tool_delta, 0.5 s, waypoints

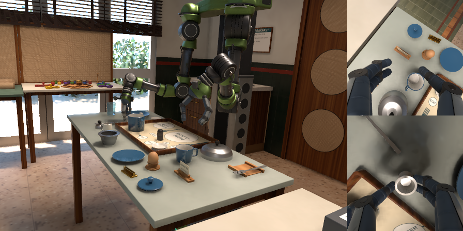R -280 405 1652, 0 100 0, 12 0 99, 35, tips 0 -26 145, 12 25 147, -12 26 147. L 85 241 998, -21 90 -37, -87 0 50, 56, tips 0 37 145, 12 -36 146, -12 -36 146. Base. Camera 448, 1 23 97, 100 -5 0

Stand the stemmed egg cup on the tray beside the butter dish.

R480479418500500488486t500505499i500496499m500495499 L500500500500500500501t500500500i500500500m500500500 B500500500
